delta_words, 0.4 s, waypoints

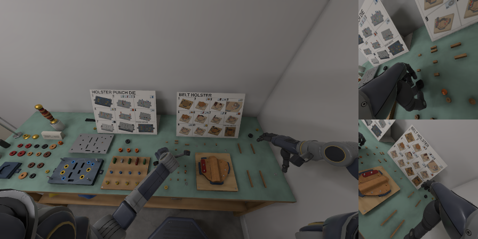R 396 536 276, 0 100 0, -29 0 96, 96, tips 15 -28 114, 22 121 114, 4 122 116, -12 122 112, -28 115 94. L -77 754 355, -1 100 0, 40 0 -92, 22, tips 17 -21 107, 17 -73 107, 7 -43 74, -10 -40 66, -21 -39 60. Base. Head 3 48. Camera 768, 0 74 67, 100 0 0

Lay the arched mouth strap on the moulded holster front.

R right 0t500500500m500500500r500500500l499503497 L down 4 tipaway 0 close 1t500498500i500502500m500500500r500500500l500500500 B500500500 E501500
